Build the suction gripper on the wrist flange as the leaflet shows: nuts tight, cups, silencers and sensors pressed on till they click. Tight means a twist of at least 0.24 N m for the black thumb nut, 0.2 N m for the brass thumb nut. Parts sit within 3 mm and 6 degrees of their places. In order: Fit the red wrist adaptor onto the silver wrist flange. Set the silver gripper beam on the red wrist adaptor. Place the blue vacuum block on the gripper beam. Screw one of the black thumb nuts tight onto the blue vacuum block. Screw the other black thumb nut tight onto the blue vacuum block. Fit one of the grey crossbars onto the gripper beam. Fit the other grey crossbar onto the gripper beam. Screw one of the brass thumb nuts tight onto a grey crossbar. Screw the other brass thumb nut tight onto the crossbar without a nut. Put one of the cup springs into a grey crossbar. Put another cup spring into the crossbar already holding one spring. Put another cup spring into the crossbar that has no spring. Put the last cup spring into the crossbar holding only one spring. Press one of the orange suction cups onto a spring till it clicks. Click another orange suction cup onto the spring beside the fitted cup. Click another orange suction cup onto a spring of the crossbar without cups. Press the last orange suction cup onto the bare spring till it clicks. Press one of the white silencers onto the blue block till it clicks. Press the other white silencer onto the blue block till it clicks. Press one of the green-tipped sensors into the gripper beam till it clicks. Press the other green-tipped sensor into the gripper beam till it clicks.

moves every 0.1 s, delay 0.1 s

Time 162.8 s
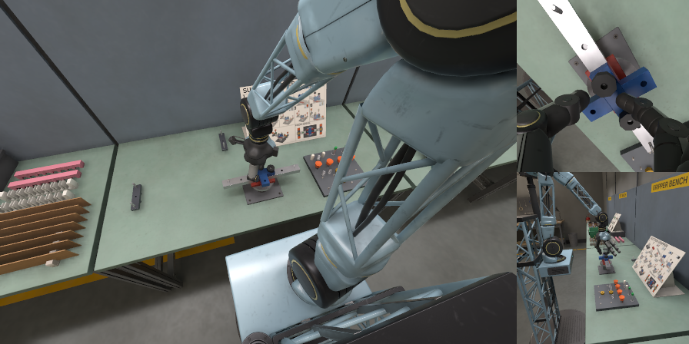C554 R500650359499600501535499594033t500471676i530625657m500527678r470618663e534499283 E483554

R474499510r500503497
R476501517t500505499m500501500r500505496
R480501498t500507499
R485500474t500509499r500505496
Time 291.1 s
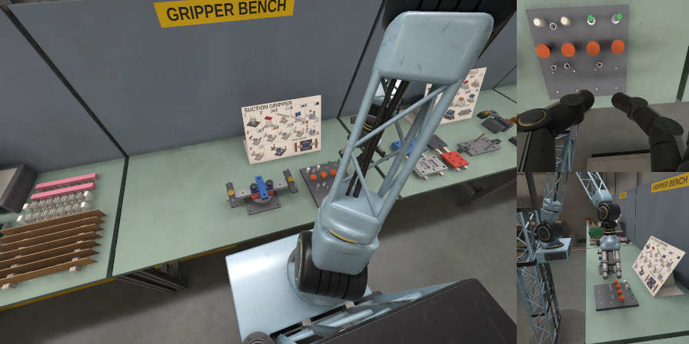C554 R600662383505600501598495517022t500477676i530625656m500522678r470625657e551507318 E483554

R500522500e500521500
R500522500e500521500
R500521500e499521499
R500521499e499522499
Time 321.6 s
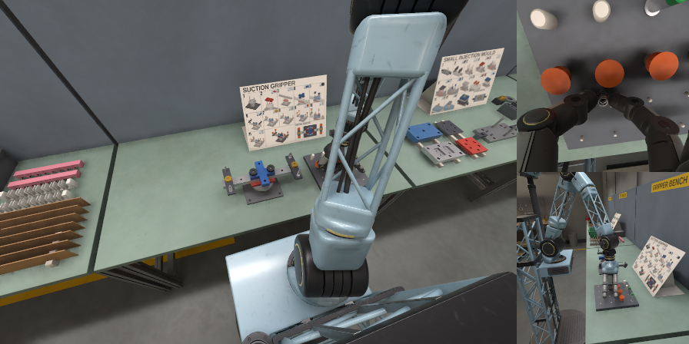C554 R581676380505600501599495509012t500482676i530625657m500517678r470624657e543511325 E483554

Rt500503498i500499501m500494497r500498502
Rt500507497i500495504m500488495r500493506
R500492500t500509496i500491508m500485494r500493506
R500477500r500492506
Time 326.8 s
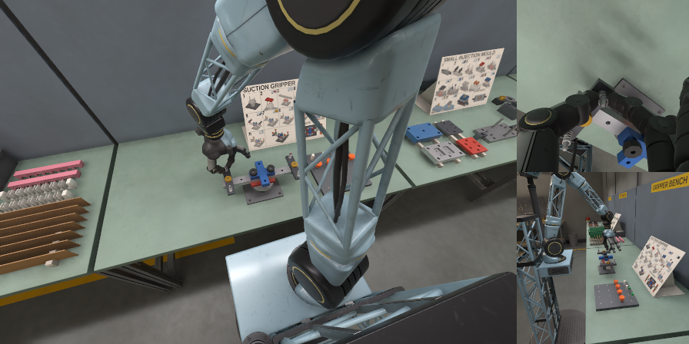C554 R467651364504600503564495577008t500483676i530606672m500515678r470599675e518503297 E483554

hold
hold
Rt500507497m500489496r500499500
Rt500502499i500501500m500496499
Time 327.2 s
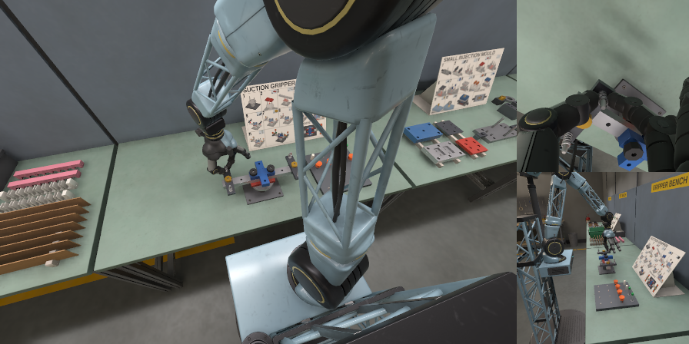C554 R467652364504600503564495577008t500483676i530606672m500515678r470598675e518503297 E483554

Rt500499500m500501500r500501500
Rr500501500
Rt500499500i500500501
Rt500499500i500500501m500501500
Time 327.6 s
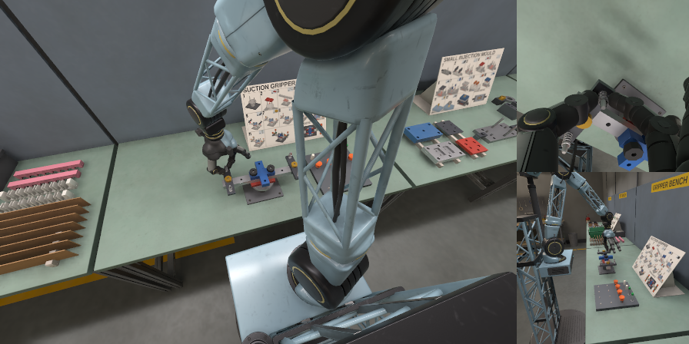C554 R467652364504600503564495577012t500482676i530606671m500517678r470599675e518503297 E483554

Rt500497500i500499501m500503500
Rt500496500m500504500
Ri500504497m500502500r500505497
Ri500511492m500501500r500514492
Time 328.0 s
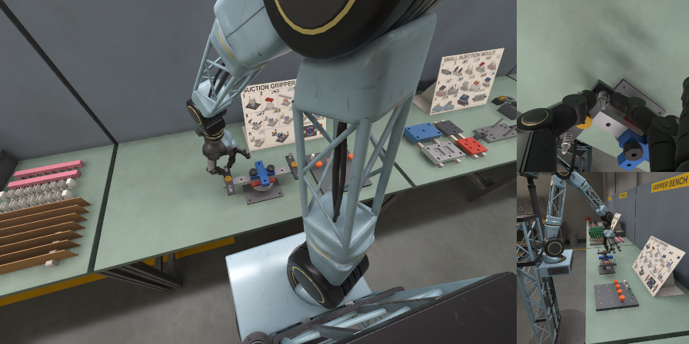C554 R467652364504600503564495577017t500479676i530606672m500520678r470599675e518503297 E483554

R500498500i500514489r500515490
R501488500i500512491r500513491
R504477500t500499500i500509493m500502500r500506495
R513473502500499500500t500495500i500506495m500505500r500507494
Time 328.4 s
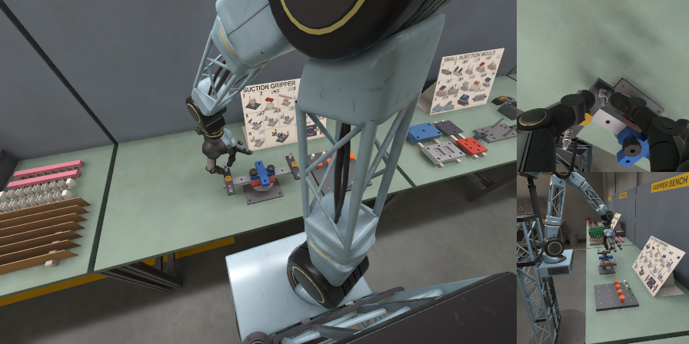C554 R467649364504600503564495577019t500478676i530620661m500520678r470612667e519503296 E483554

R523477506500498500500t500492500m500508500r500508494
R536487509500497500500t500492500m500508500r500506495
R547495511500495500500
R553500511500494500500r500505496
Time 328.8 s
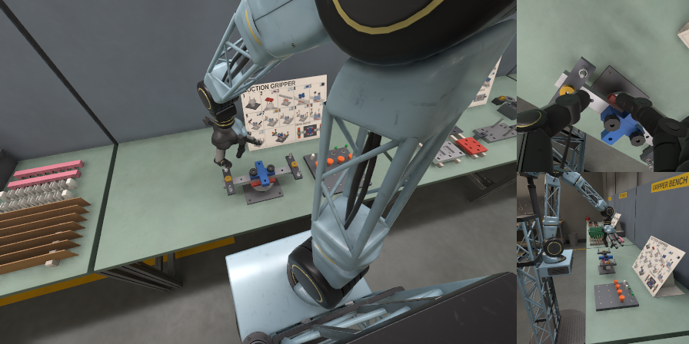C554 R479641366504600504561495579034t500470676i530623658m500528678r470616665e526500289 E483554

R553501512500495500500
R553501512500495500500
R553500512500495499500r500505496
R554500512500495499500i500502498r500505495
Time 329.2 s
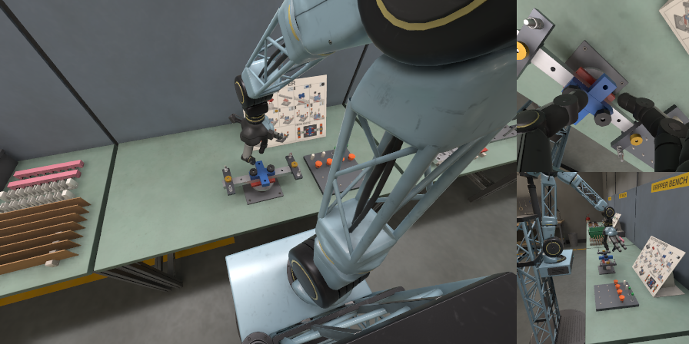C554 R501641372503600504554495584038t500469676i530623658m500530678r470620661e532500286 E483554

R553500512500495499500r500504496
R553501512500495500500r500504496
R553501512501495500500r500503497
R553500512501495499500
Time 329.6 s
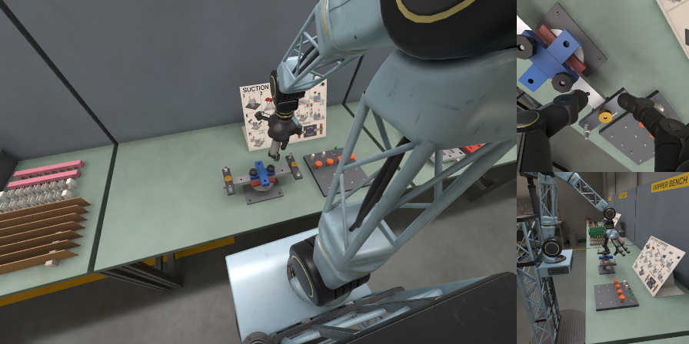C554 R523642376502600504548496588038t500469676i530623659m500530678r470621661e536499285 E483554

R553500512501495499500
R553501512500495499500r500503497
R553502512500495499500
R552505511500494499500r500503497
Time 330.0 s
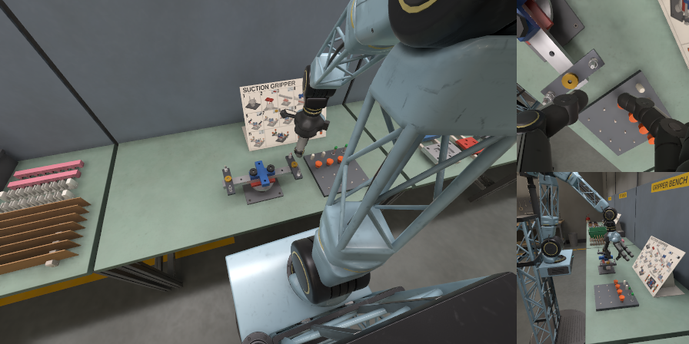C554 R545642382501600504541495591038t500469676i530623659m500530678r470619662e538500288 E483554

R549511511501493499500r500503497
R540521509r500506494
R530530507
R518538504500500499500
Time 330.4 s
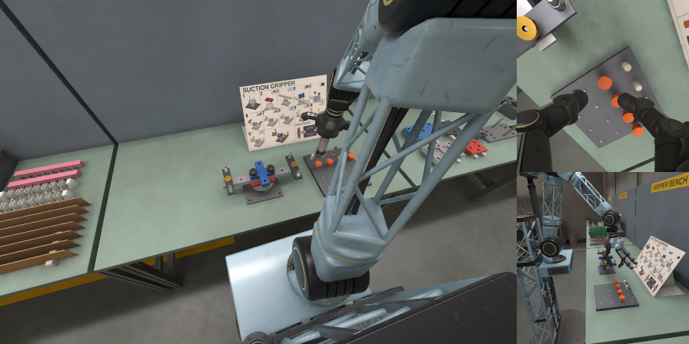C554 R564648386501600505534495594038t500469676i530623659m500530678r470618663e539501298 E483554

R509541502e497511538
R502538501e496511533
R499530500e498509526
R500517499
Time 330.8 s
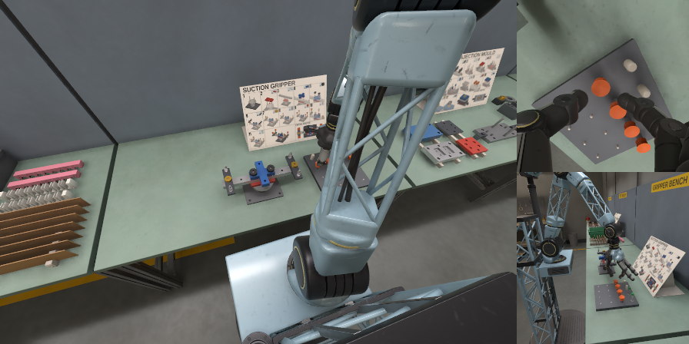C554 R568664387502600504534495594038t500469676i530623659m500530678r470619662e539506313 E483554

R500506499
hold
hold
R500511500
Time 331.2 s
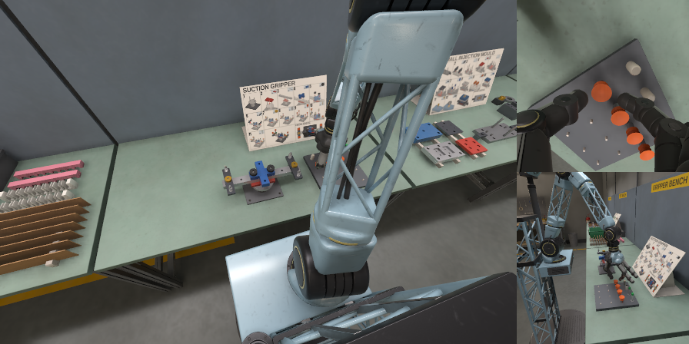C554 R568667387502600505534495594038t500469676i530623659m500530678r470619662e539507317 E483554

R500521500t500502500i500502498m500498500
R500522500t500505500m500495500
R500514500t500505500m500495500
R500506500t500505500m500495500
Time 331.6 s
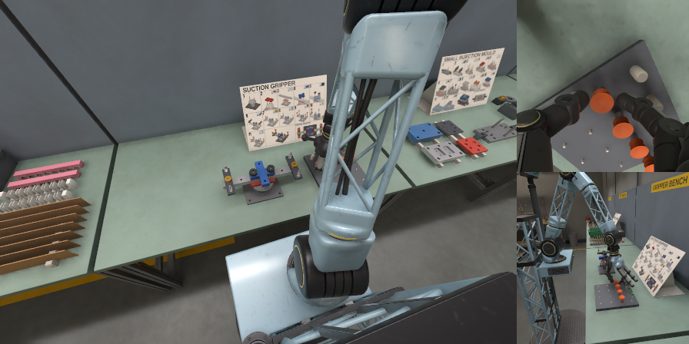C554 R568674386502600505534495594032t500471676i530622659m500527678r470619662e540510322 E483554

Rt500505500m500495500
Rt500505500m500495500
Rt500505500m500495500
Rt500501500m500499500
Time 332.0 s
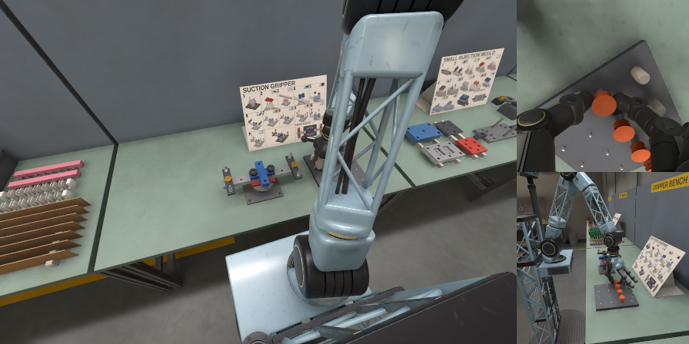C554 R568675387502600505534495594022t500476676i530622659m500522678r470619662e540510324 E483554

R500498500t500509496i500501499m500485494r500504497
R499488499t500518492i500497502m500472487r500501500
R495476499t500524489i500493505m500464481r500496503
R486469498i500492506m500466483r500492507
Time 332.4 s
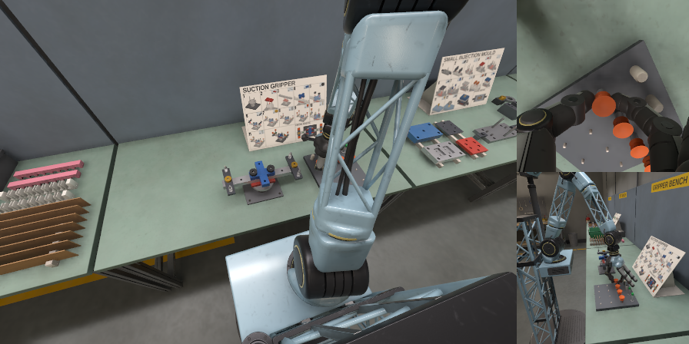C554 R567672386502600505534495594017t500479675i530618663m500519677r470620661e540509322 E483554

R477468497i500495504r500492506
R468467496i500498501r500495504
R463466495r500495503
R460466494
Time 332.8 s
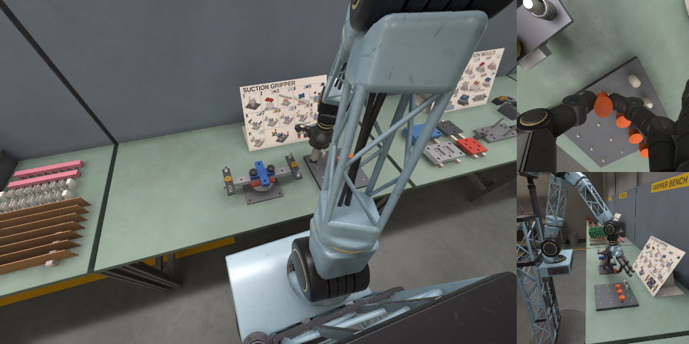C554 R557658385502600505534494594011t500481674i530607671m500515676r470611668e536504308 E483554

R460467495i500502498m500470485r500499501
R460467495
R462469495
R470481495
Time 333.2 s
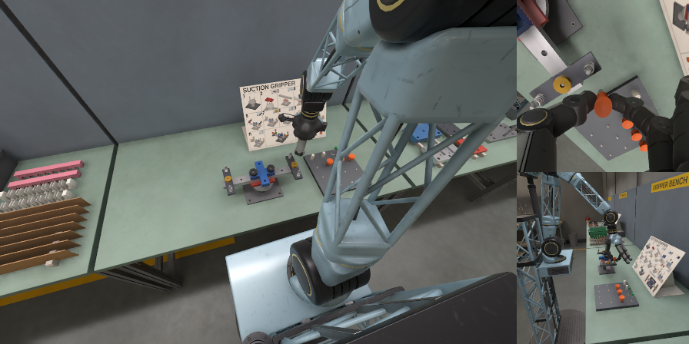C554 R540644383502600506534494594011t500481674i530602674m500515676r470606672e536500292 E483554

R479495497
R489502499
hold
hold
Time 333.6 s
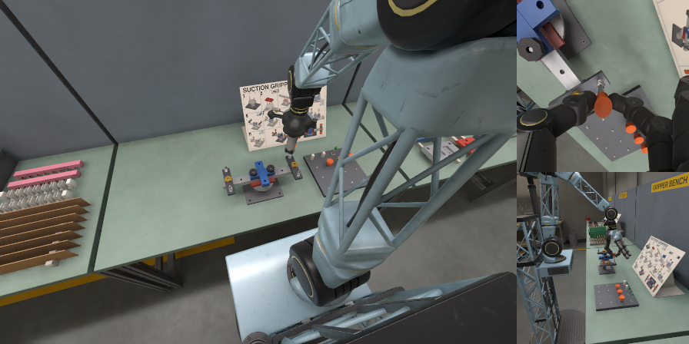C554 R532641382502600505534494594011t500481674i530602674m500515676r470607671e536500288 E483554

R501500500500500501500
hold
hold
hold
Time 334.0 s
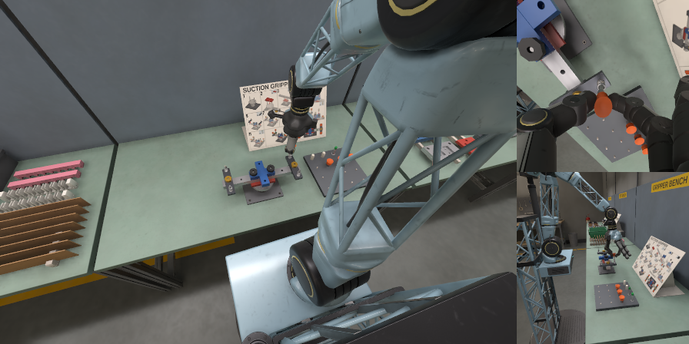C554 R533641382502600505534495594011t500481674i530602674m500515676r470607671e536500288 E483554

R499502500503500500500
R499503499505500500500
R499504499
R500504500
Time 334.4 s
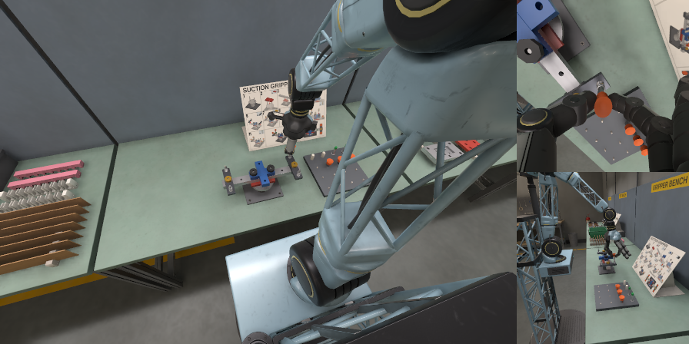C554 R532642382501600509534491594011t500481674i530602674m500515676r470607671e537499287 E483554

R500506501
R501505500
R500505500
R500507500
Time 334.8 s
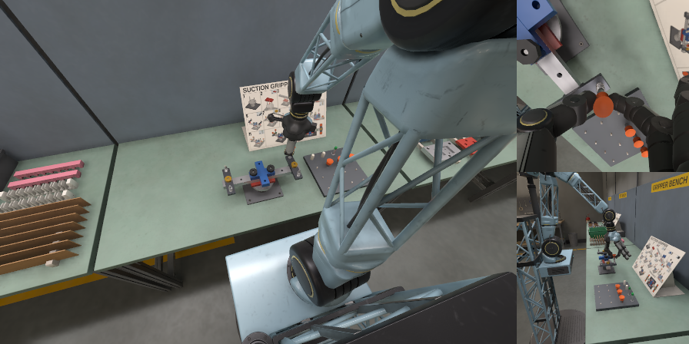C554 R532644382502600509534491594011t500481674i530602674m500516676r470607671e536500288 E483554

R500508500
R500509500
R500506500
R500508500
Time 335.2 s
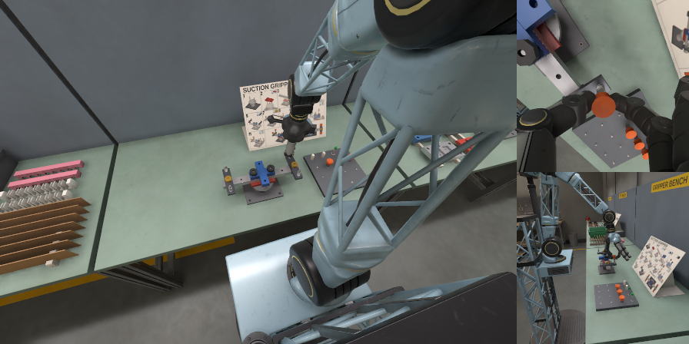C554 R532646382502600510534490594013t500480674i530602674m500517677r470607671e536500289 E483554

R500510500i500506496m500467483r500501499
R500500501
R500500501
hold
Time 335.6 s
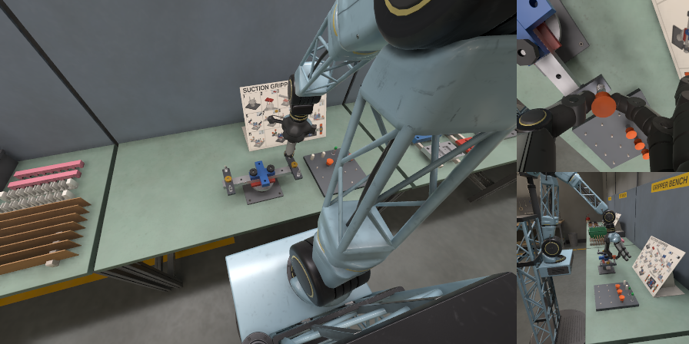C554 R532646382502600509534491594015t500479675i530603674m500518677r470604673e536500289 E483554

hold
hold
hold
R500500500
hold
hold
hold
R500500500
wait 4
Rt500512496i500503498m500481493r500503498
R500501500t500501500i500501500m500499500r500501500
Rt500499500m500501500
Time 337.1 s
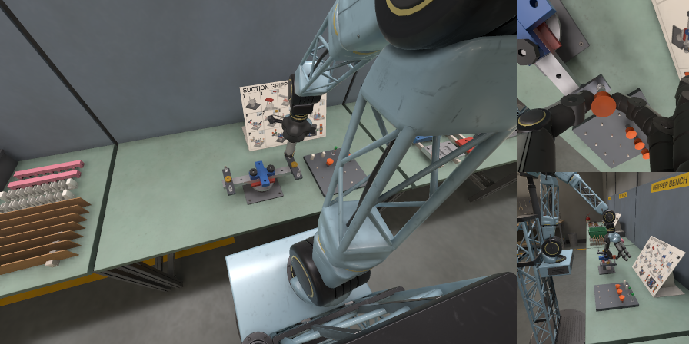C554 R532645382502600509534491594018t500478675i530602674m500519678r470603674e536500289 E483554

hold
Rt500499500r500500501
Rt500499500m500501500r500500501
Rt500495500i500505497m500505500r500505497
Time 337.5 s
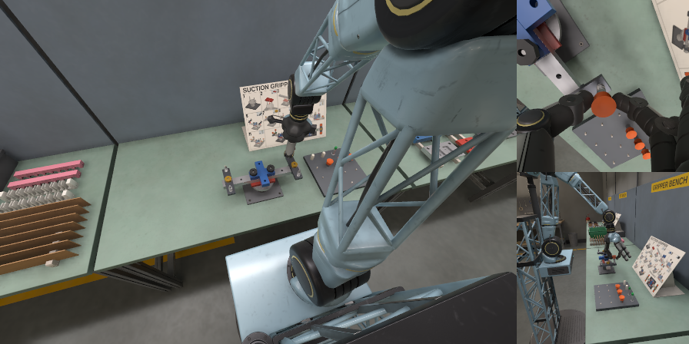C554 R532646382501600509534491594022t500476675i530603673m500521678r470603674e536500289 E483554

Rt500492500i500513491m500508500r500508495
Ri500511492r500513491
Rt500497500i500513489m500503500r500516488
R500493500i500511491
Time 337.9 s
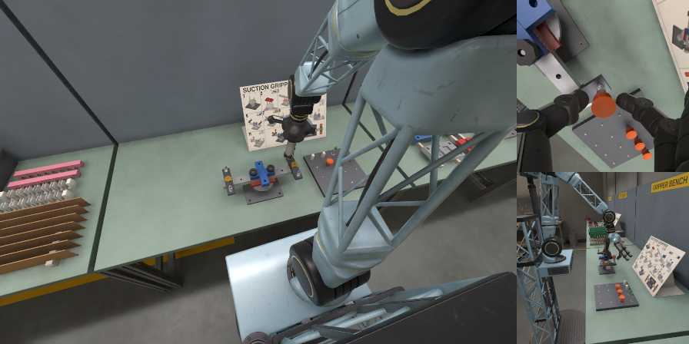C554 R532646382501600509534491594036t500469675i530612668m500529678r470611668e536500289 E483554

R501480501
R509474502t500499500m500501500r500505496
R520479503i500508493r500504496
R532494506i500505496
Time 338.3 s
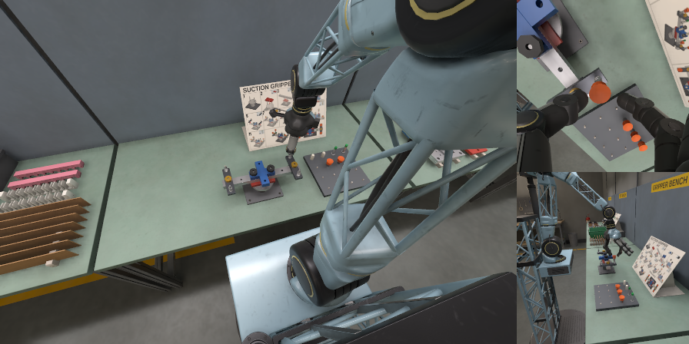C554 R535638382501600510534490594037t500469675i530619662m500529678r470622660e538499284 E483554

R541513508499500499500i500505496
R547526509498500499500
R548531509498500500500
R548531508i500502498
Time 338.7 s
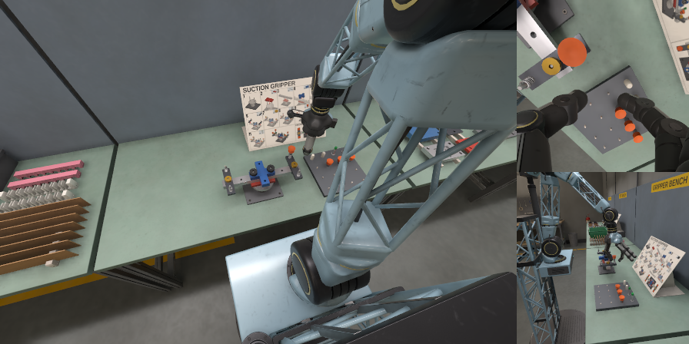C554 R552644385502600507534492594038t500468676i530623658m500530678r470624657e538500290 E483554

R548531508499500499500
R546531509499500499500
R545530508
R538529506
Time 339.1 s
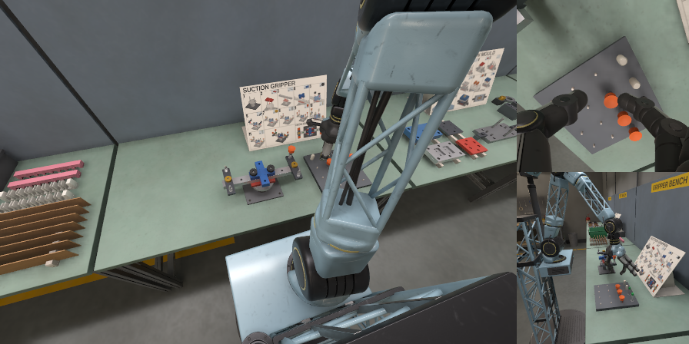C554 R571657389501600505533495594038t500468676i530623659m500530678r470624657e539504308 E483554

R525527504500500499500
R512520503
R504509501
hold
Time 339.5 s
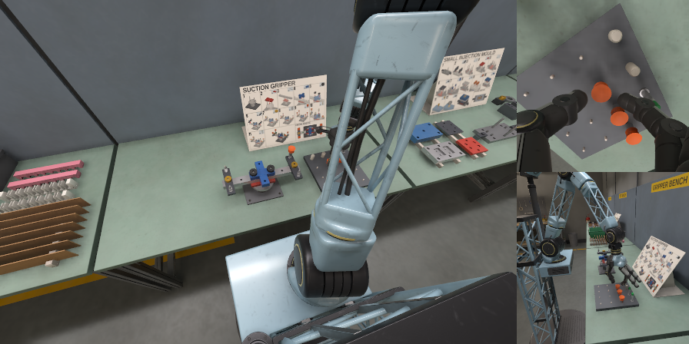C554 R581667390502600505533495594038t500468676i530623659m500530678r470624657e543509321 E483554

hold
R500500500
R500506500
R500517500
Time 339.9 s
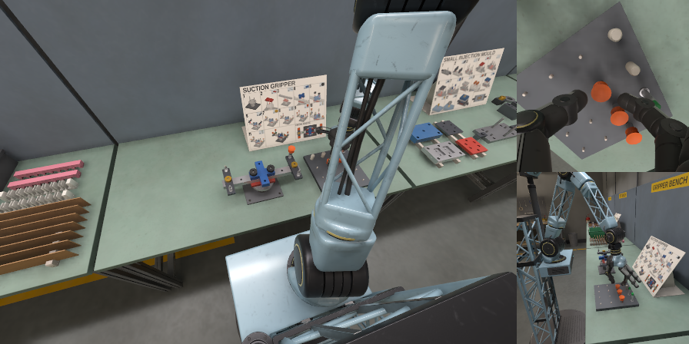C554 R581667390502600505533494594038t500468676i530623659m500530678r470624657e543509322 E483554

R500522500t500503500i500502498m500497500
R500518500t500504500m500496500
R500510499t500504500m500496500
Rt500504500m500496500
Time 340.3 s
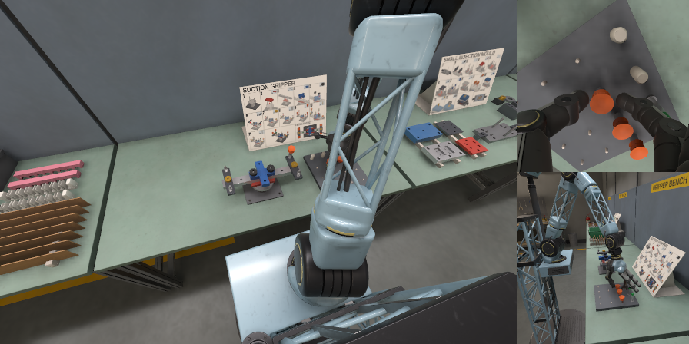C554 R581675390502600505533495594033t500471675i530622659m500527678r470624657e544512328 E483554

R500501500t500504500m500496500
Rt500504500m500496500
Rt500504500m500496500
Rt500504500m500496500
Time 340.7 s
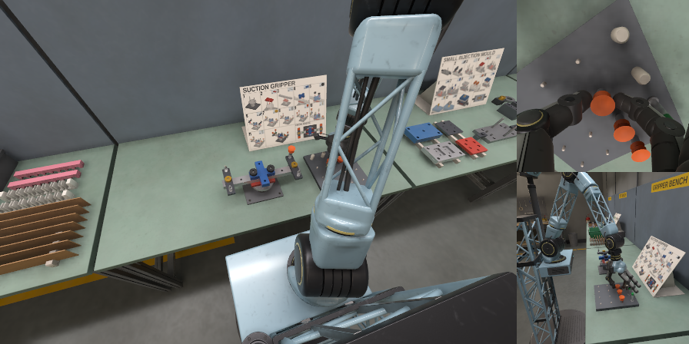C554 R581675390502600505533495594024t500475675i530622659m500522678r470624657e544512328 E483554

R499493500t500501500m500496500
R498480499t500504499i500502498m500493498r500499501
R495470496500501501500t500513495i500499501m500479491r500495505
R489467491t500521491i500495504m500468484r500493506
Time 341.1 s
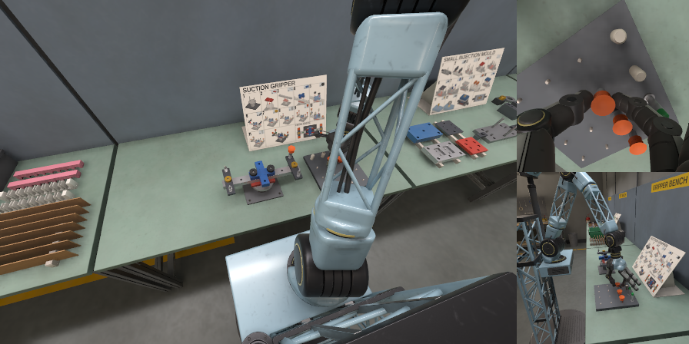C554 R580670390502600505534494594020t500476676i530622660m500520678r470624657e543511325 E483554

R479470484499502500500t500523490i500492506m500467483r500493506
R468472477499504500500t500523490i500491507m500467483r500492506
R460473471500505500500i500492506m500468484r500492506
R458474469500505500500i500492505r500492506
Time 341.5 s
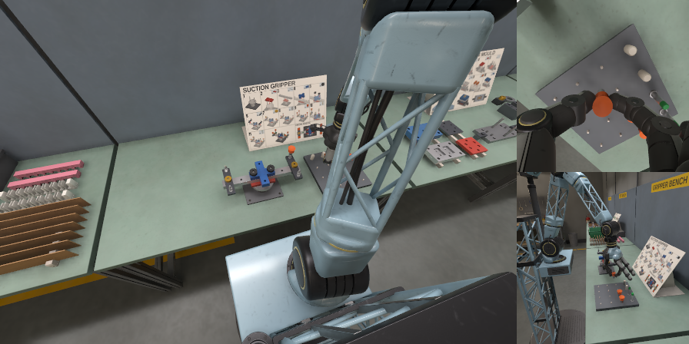C554 R570657382502600505538494592013t500480674i530613666m500516676r470615665e540504309 E483554

R458474469499505500500i500495503m500470485r500492505
R458475470499505500500i500496503r500493505
R459475470499505501500i500494503r500495503
R459474469499505501500i500496502r500496502
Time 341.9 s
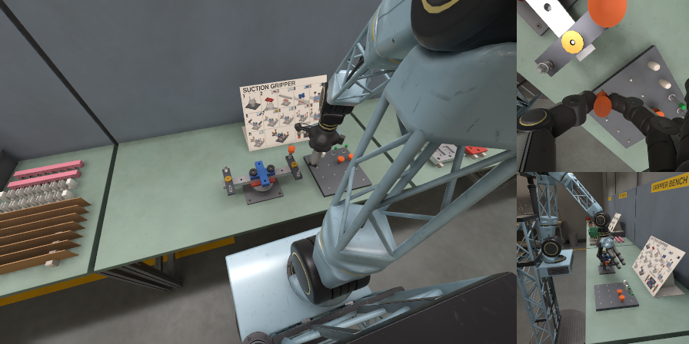C554 R553647370503600506544494589011t500481674i530607671m500515676r470606671e540499284 E483554

R464481473499504501500i500501499r500500499
R472494480499503500500r500498501
R483503489r500496502
R493503496r500494503
